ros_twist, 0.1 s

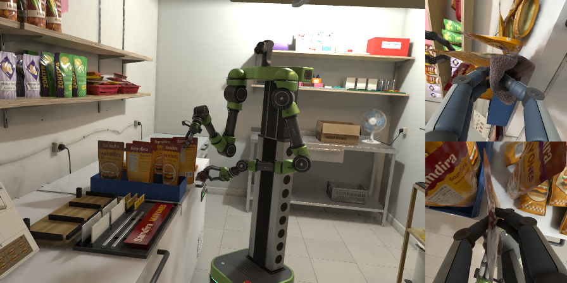R 469 -175 1101, 38 -17 -91, -40 -92 1, 0, tips 0 -7 147, 12 4 147, -12 6 148. L 364 -93 943, 74 -67 3, -5 -9 -99, 0, tips 0 11 145, 12 -7 147, -12 -6 147. Base. Camera 1457 1576 1477, -55 -82 -17, -83 55 6

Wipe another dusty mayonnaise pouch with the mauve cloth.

right_twist: {linear: {x: 0.000, y: 0.005, z: 0.002}, angular: {x: 0.00, y: 0.00, z: -0.93}}
right_gripper: {position: 0.000}
right_thumb: {thumb_x: 0.000, thumb_y: 0.000, thumb_z: 0.000}
right_index: {index_x: 0.000, index_y: 0.000, index_z: 0.000}
right_middle: {middle_x: 0.000, middle_y: 0.000, middle_z: 0.000}
left_twist: {linear: {x: -0.025, y: -0.100, z: -0.009}, angular: {x: 0.40, y: -0.69, z: 0.33}}
left_gripper: {position: 0.000}
left_thumb: {thumb_x: 0.000, thumb_y: 0.000, thumb_z: 0.000}
left_index: {index_x: 0.000, index_y: 0.000, index_z: 0.000}
left_middle: {middle_x: 0.000, middle_y: 0.000, middle_z: 0.000}
cmd_vel: {linear: {x: 0.000, y: 0.000}, angular: {z: 0.00}}
